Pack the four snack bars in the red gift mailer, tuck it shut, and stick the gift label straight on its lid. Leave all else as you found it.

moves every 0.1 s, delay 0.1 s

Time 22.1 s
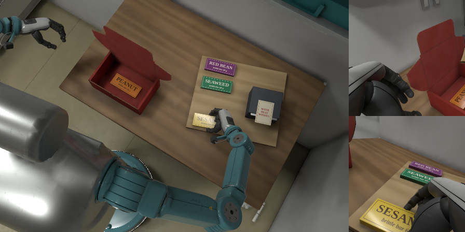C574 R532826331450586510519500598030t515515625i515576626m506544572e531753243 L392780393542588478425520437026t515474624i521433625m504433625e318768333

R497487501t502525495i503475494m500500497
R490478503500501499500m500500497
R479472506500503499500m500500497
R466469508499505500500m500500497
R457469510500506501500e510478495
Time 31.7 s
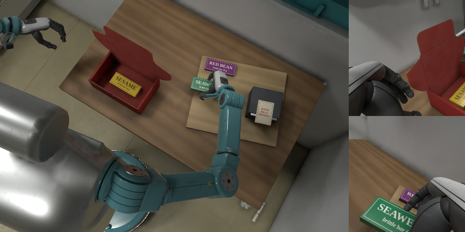C574 R524811362464592511527500596030t515515625i515576625m506544567e531756262 L392780393542588478425520437026t515474624i521433625m504433625e318768333

R444478473500506502500
R442485472500506501500m500500497
R440492471500506501500
R439496471500506501500
R441498476500506501500m500501499
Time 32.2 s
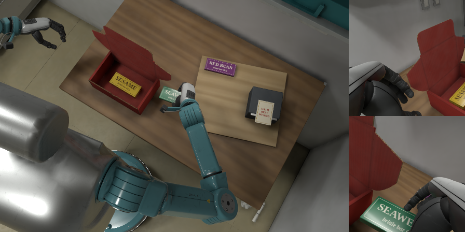C574 R493804346464592515538500592030t515515625i515576625m506544563e526761247 L392780393542588478425520437026t515474624i521433625m504433625e318768333

R444499487500506500500
R447500504500506500500
R451501526500505500500
R454502541500504500500
R456503547499504500500
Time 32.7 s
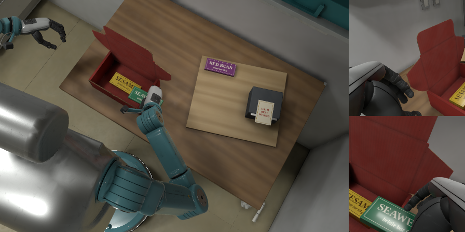C574 R466804353466592519548499588030t515515625i515576625m506545563e504779259 L392780393542588478425520437026t515474624i521433625m504433625e318768333

R461502543500504500500e461512548
R470501533500503500500
R482501520
R493501509
hold
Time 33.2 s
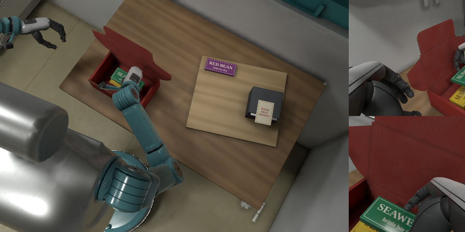C574 R452805368467592520552500586030t515515625i515576625m506545563e490782275 L392780393542588478425520437026t515474624i521433625m504433625e318768333

R500500500
hold
R498504500
R496512502
R493520504
R491526506
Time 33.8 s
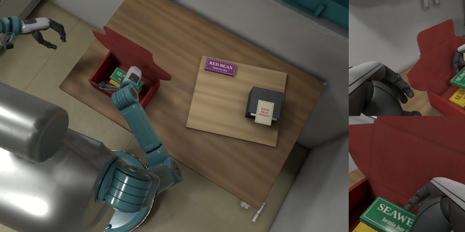C574 R451808368467592520552500586030t515515625i515576625m506545563e489783275 L392780393542588478425520437026t515474624i521433625m504433625e318768333

R491526506
R495522503
R498517500t501514498i501486498
R500513500t500501500i500499500
R500508500t500499500i500501500
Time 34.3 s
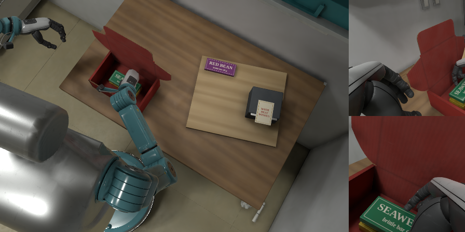C574 R448820370467592520552500586031t515515625i515576625m506545563e485784274 L392780393542588478425520437026t515474624i521433625m504433625e318768333

Rt500498500i500501500
Rt500498500i500501500
R500500500t500498500i500502500
Rt500493500i500509500m500499504e503499501
Ri500509500m500499506
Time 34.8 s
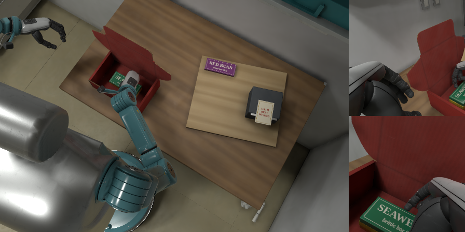C574 R448822370467592520552500586035t515511625i515579626m506545563e486784274 L392780393542588478425520437026t515474624i521433625m504433625e318768333

R500500500500501500500m500500506
Rm500500506
Rm500500506
R501497500
R501493500
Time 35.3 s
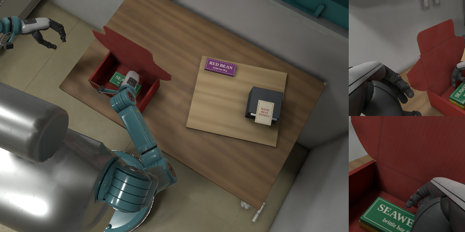C574 R448822370467592520552500585045t515505625i515587626m506544573e486784274 L392780393542588478425520437026t515474624i521433625m504433625e318768333

R504485498t500501500
R508475494
R516469488500499499500
R524471479499498498500
R531478469497498497500e532493480
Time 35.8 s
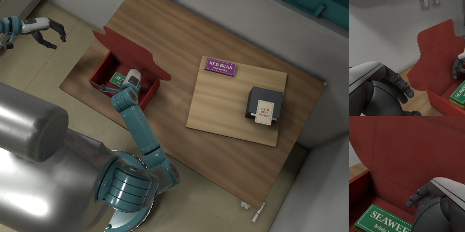C574 R453810366467592520552499586045t515506625i515587626m506544574e492783271 L392780393542588478425520437026t515474624i521433625m504433625e318768333

R536486461496498495500e537490472
R539492457496497493500
R540494457496496493500
R542496468496496493500
R544498489495496492500
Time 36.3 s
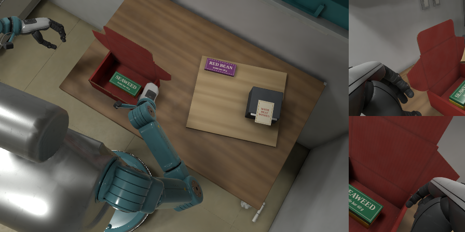C574 R473804345476596513547499588045t515506625i515587626m506544574e511774254 L392780393542588478425520437026t515474624i521433625m504433625e318768333

R547499510495496491500
R549500528495495490500
R550501538495495490500e517485532
R550501541495495490500e513485535
R550501540496495489500e509487535
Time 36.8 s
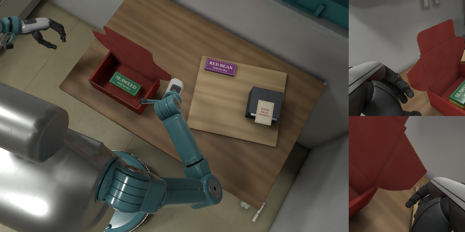C574 R500804356493600503539500592045t515506625i515587626m506544574e522766266 L392780393542588478425520437026t515474624i521433625m504433625e318768333

R549503540496495489500e505488534
R548505540497496490500e502488535
R548506540497496490500
R547507539497495489500
R546507538497495489500
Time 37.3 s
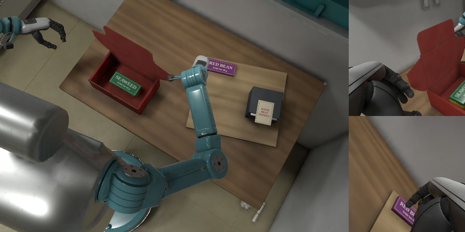C574 R527806377511599496531501595045t515506625i515587626m506544574e522759286 L392780393542588478425520437026t515474624i521433625m504433625e318768333

R540507533498496490500
R530506525499497492500
R519504516500498495500
R508502507
R501501501500499499500
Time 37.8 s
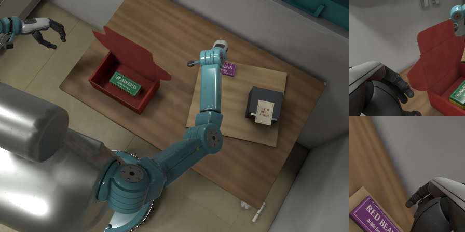C574 R544808390524597493526500597045t515506625i515587626m506544574e518753299 L392780393542588478425520437026t515474624i521433625m504433625e318768333

R499501500
hold
hold
hold
R500509500
R500519500
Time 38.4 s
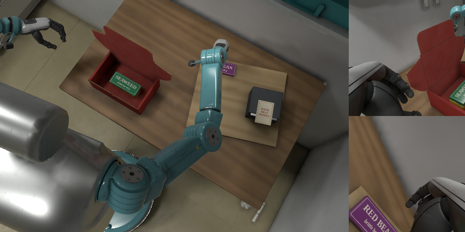C574 R544809391525597493525500597045t515506625i515587626m506544574e518754299 L392780393542588478425520437026t515474624i521433625m504433625e318768333

R501526499
R501527499
R500524500
R500520500t500501500i500498500
R500515500t500507500i500492500
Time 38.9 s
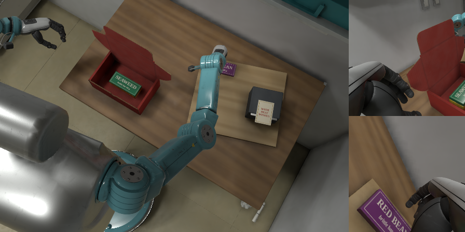C574 R544822390525597493525501597045t515506625i515587626m506544574e513756302 L392780393542588478425520437026t515474624i521433625m504433625e318768333

R501512500500501500500t500511500i500489500
R500506500t500510500i500489500
Rt500510500i500488500
Rt500500499i500496500
Rt501510499i502489498m500500498
